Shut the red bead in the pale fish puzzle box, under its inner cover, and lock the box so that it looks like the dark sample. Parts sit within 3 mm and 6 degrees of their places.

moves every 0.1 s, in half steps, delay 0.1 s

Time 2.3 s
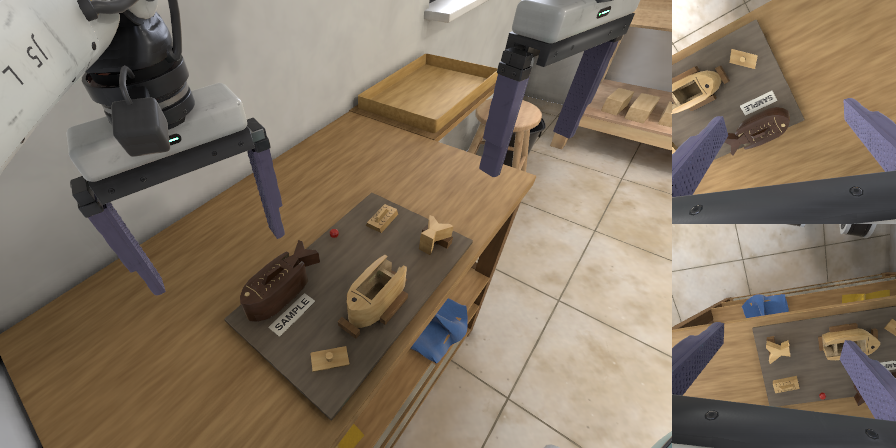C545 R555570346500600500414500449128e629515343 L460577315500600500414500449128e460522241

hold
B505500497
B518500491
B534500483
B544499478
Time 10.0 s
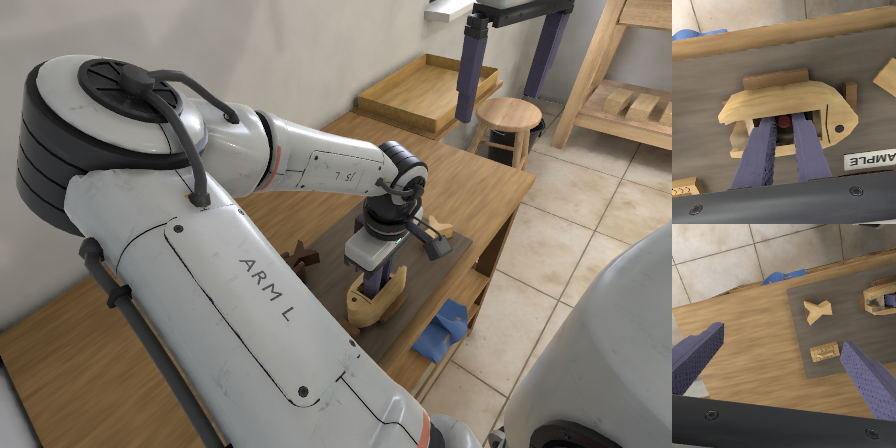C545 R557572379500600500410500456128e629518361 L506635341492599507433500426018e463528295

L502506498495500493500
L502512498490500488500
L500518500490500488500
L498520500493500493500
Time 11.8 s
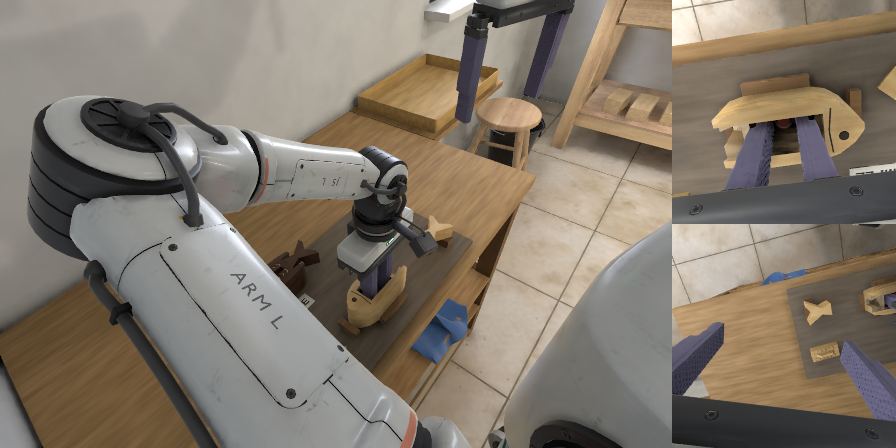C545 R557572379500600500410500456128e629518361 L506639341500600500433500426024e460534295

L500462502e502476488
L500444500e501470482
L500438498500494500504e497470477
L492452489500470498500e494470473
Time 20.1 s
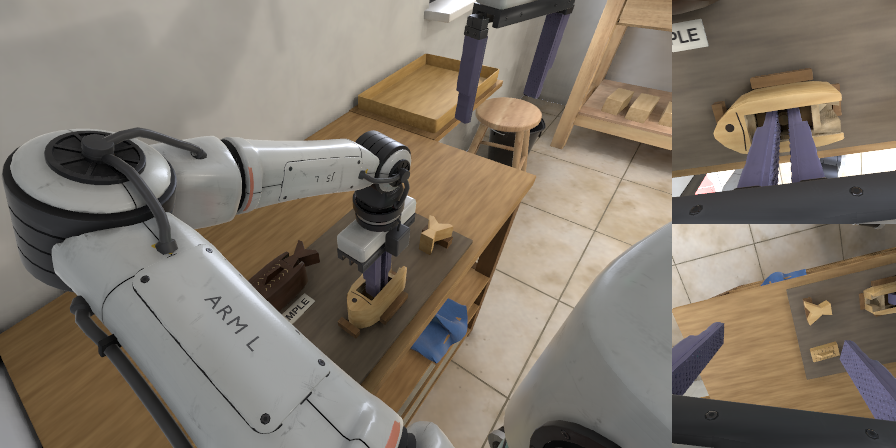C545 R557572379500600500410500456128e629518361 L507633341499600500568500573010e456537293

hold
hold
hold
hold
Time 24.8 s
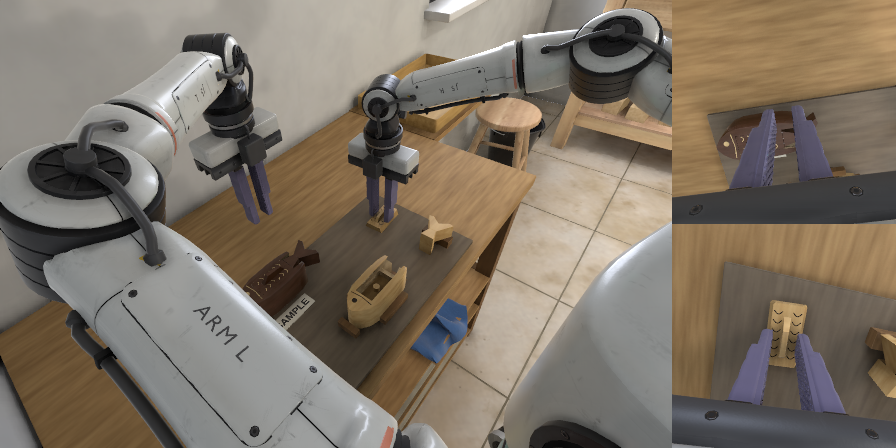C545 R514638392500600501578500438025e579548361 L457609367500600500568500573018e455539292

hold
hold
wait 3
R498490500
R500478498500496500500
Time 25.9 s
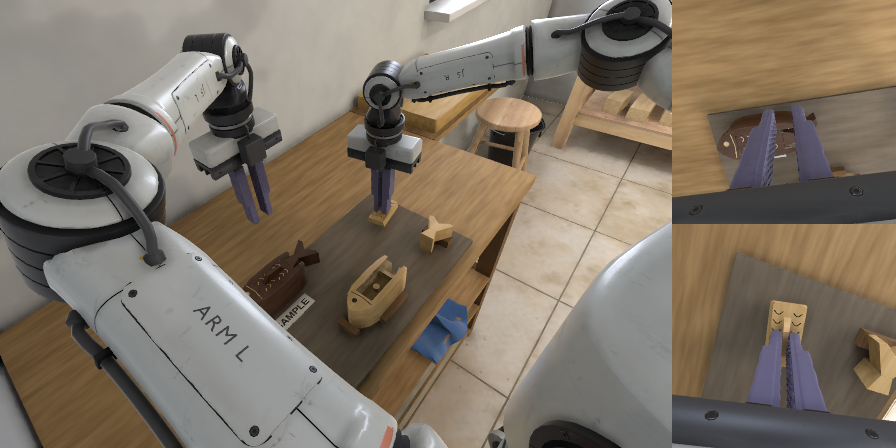C545 R515631390500600501588501452006e582543361 L457609367500600500568500573018e455539292

R510464471500414500500
R510478469500412500500
R510490469500412500500
R510496469500412500500
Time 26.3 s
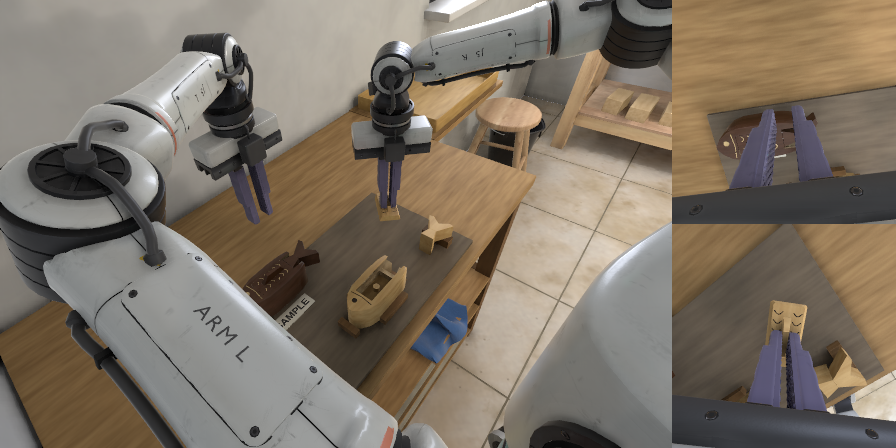C545 R517623384499600501599500514006e587538363 L457609367500600500568500573018e455539292

R510498469498412500500
R510500469498412498500
R510502469500412500500
R510502469500412500500
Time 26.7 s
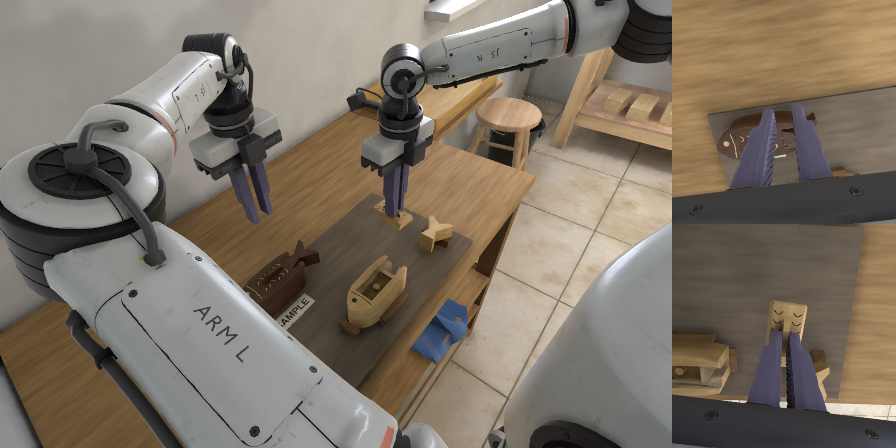C545 R519622377500600500569500572006e591538365 L457609367500600500568500573018e455539292

R510500469498412500500
R510500469498414500500
R510502469500416500500
R508504471500420500500
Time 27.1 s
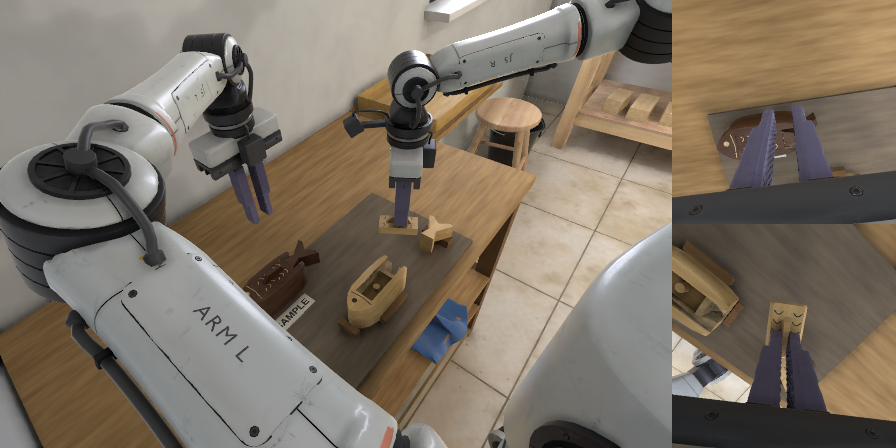C545 R521622370499600499510501599006e595539366 L457609367500600500568500573018e455539292

R508506473500426500500e506502503
R507510477500432500500
R507512479500440500500
R507512481498446500500
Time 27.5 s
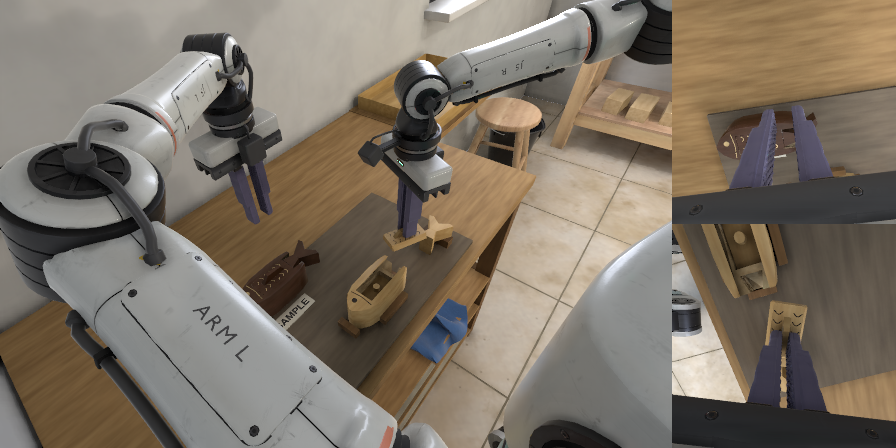C545 R523624364499600500455500589006e597540367 L457609367500600500568500573018e455539292

R506512485498456500500
R504510488500468500500
R501506494500482500500
hold
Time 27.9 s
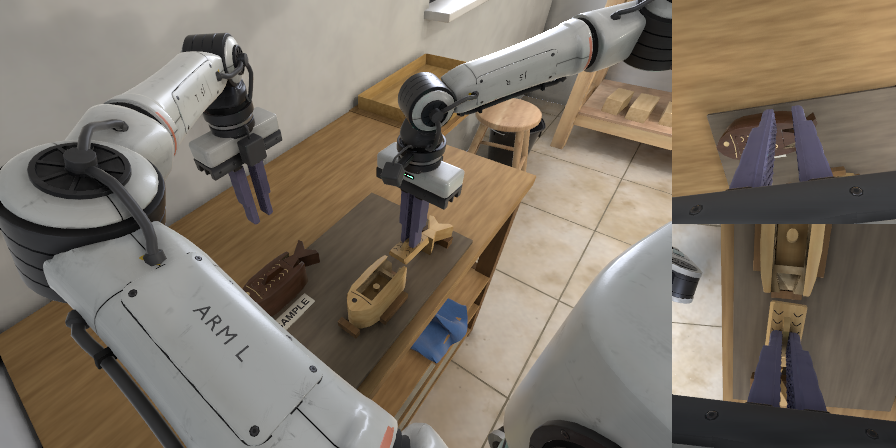C545 R524626361500600499428500569006e598543368 L457609367500600500568500573018e455539292

R500500500
hold
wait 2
R497500495502498500500
R491500491
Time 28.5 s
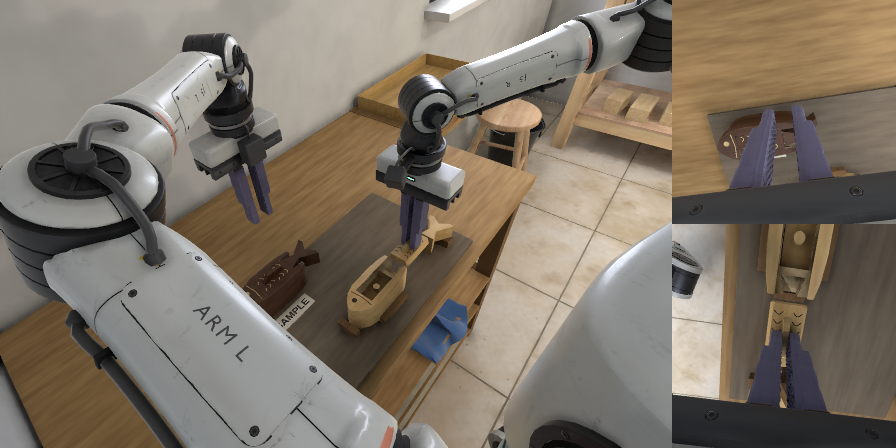C545 R524626361500600499426500567006e598543368 L457609367500600500568500573018e455539292

R488500488
R486500486
R481502479
R476502472
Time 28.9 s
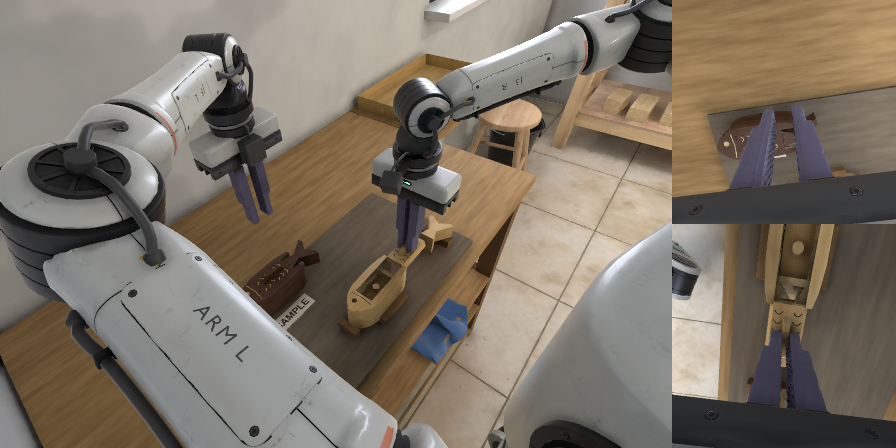C545 R522626358500600500425500567006e595543367 L457609367500600500568500573018e455539292

R469502465
R465500461
R464500458
R464500458
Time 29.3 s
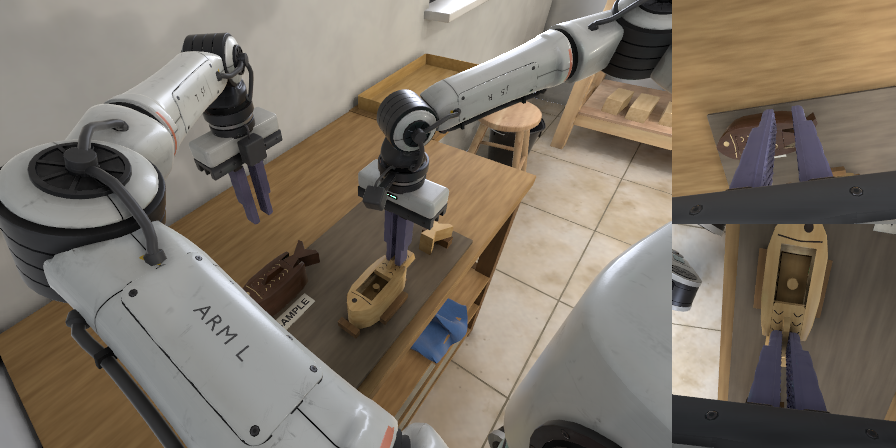C545 R516627351500600500425500567006e588543364 L457609367500600500568500573018e455539292

R467500465
R474500472
R483500479
R488500486
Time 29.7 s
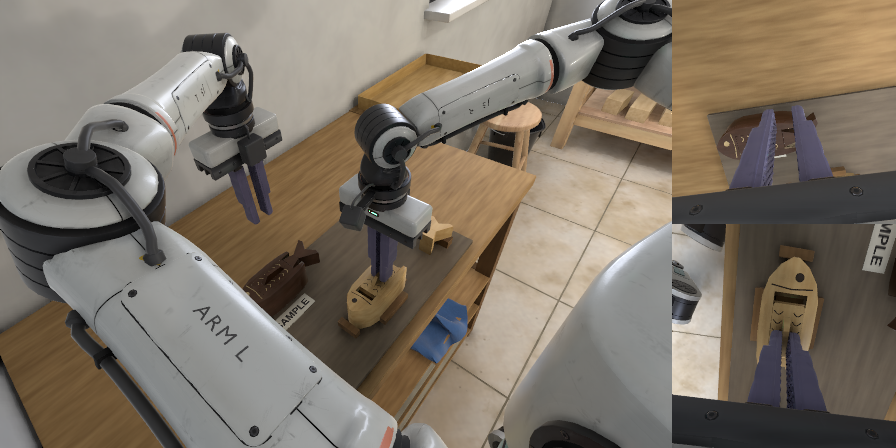C545 R508627343500600500425500567006e580544360 L457609367500600500568500573018e455539292

hold
hold
R498500498500500500513
hold
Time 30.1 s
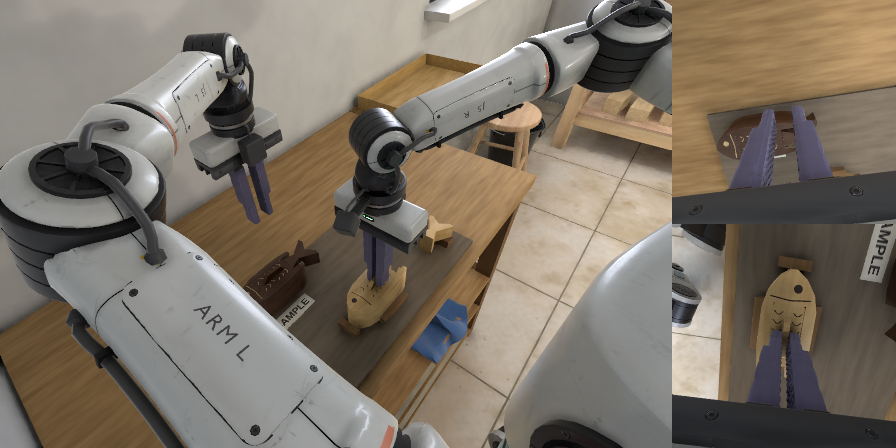C545 R507627342500600500425500567006e579544360 L457609367500600500568500573018e455539292

hold
hold
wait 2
R500488500
R502474502500500500540e506482499
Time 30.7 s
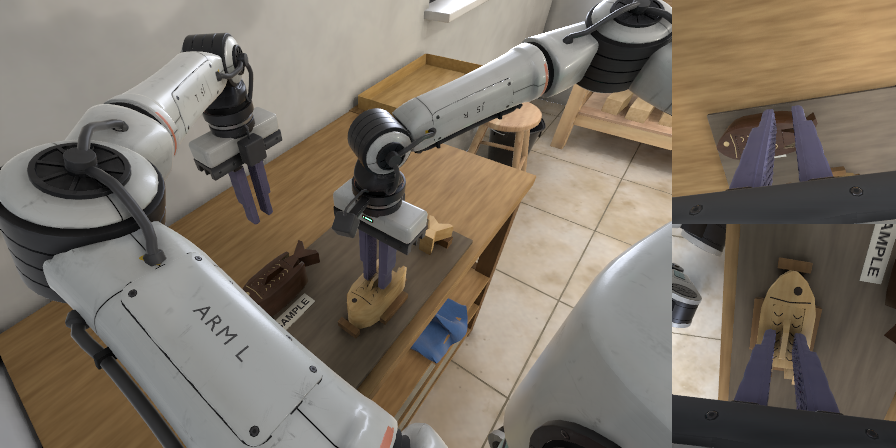C545 R507627341500600500425500567019e578544359 L457609367500600500568500573018e455539292

R516470518500500500540e521478507
R533476535500500500540e540482518
R553482554500500500540
R567486566500500500521
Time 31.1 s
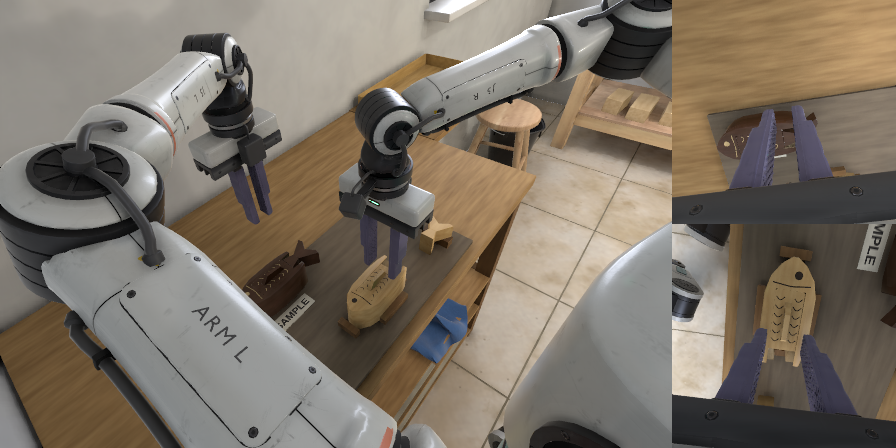C545 R510621345500600500425500567048e583540361 L457609367500600500568500573018e455539292

R574492573
R576498576
R572504573
R567512568498502498500
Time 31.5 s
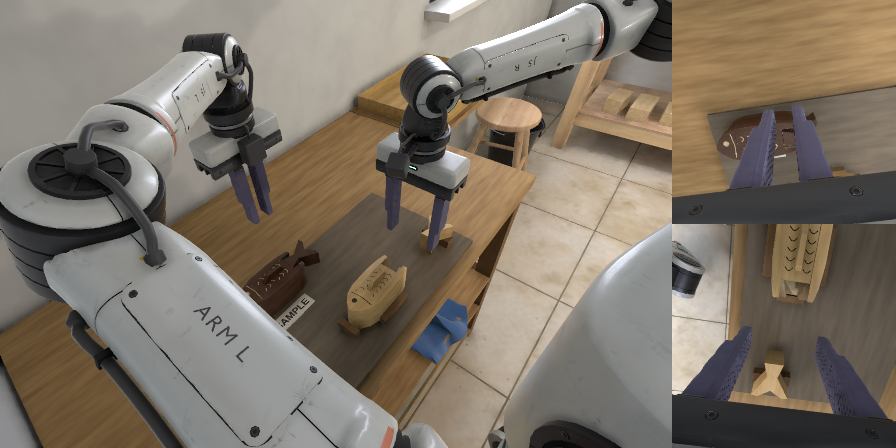C545 R526619361499600500425499567069e600539368 L457609367500600500568500573018e455539292

R558522559
R549530552e543510508
R537530536
R523524523
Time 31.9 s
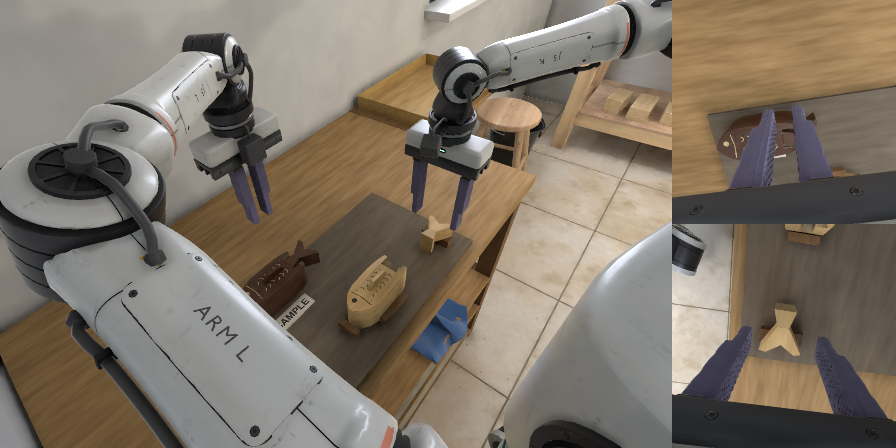C545 R539624374500600499426500567069e613542371 L457609367500600500568500573018e455539292

R510516512
hold
hold
hold
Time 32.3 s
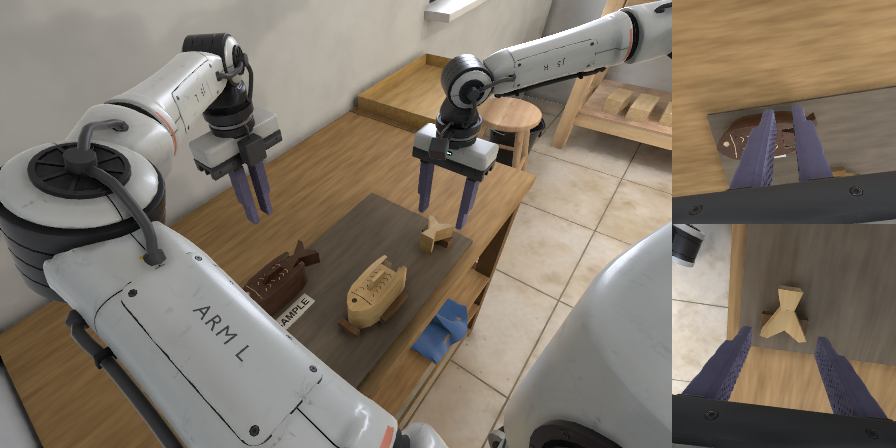C545 R542627377500600499426500567069e615544372 L457609367500600500568500573018e455539292

hold
R500516498502500500500
R500532498
R500540498
R500534500
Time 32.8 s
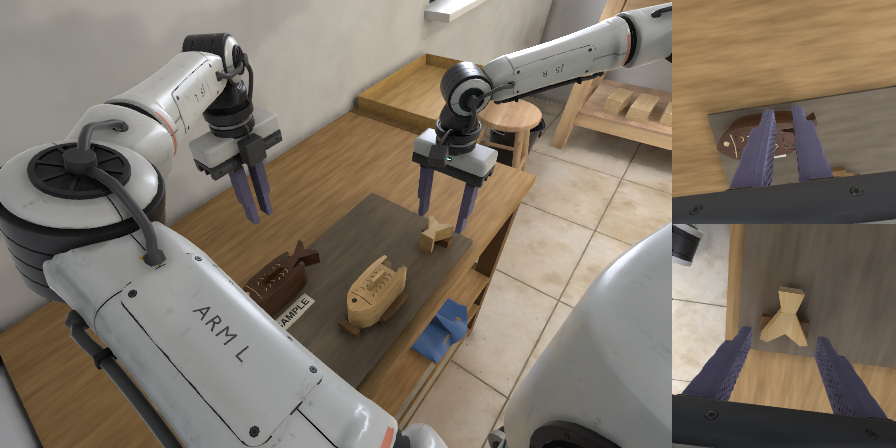C545 R542631377500600500426500567069e615545372 L457609367500600500568500573018e455539292

R500520500
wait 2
R500500500500500500460
R500500500500500500460
R500500500500500500460
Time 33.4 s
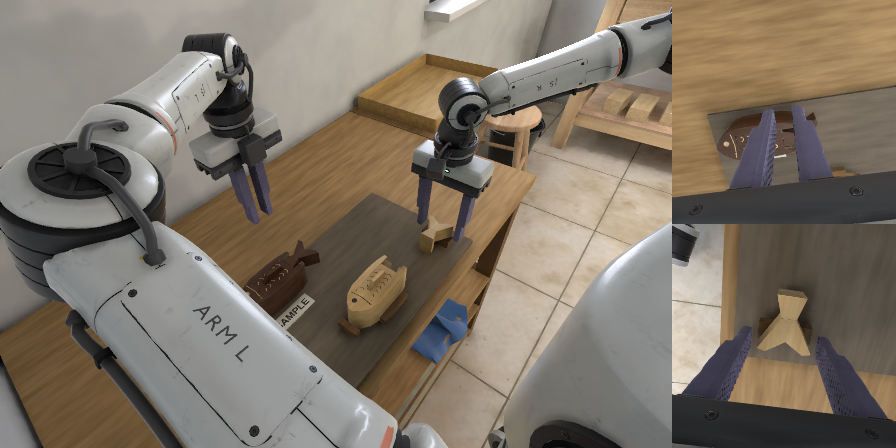C545 R542635377500600500426500567069e614548372 L457609367500600500568500573018e455539292

hold
R500500500500500500460
R500500500500500500490
R500500500500500500490
R500500500500500500490
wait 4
R500484500
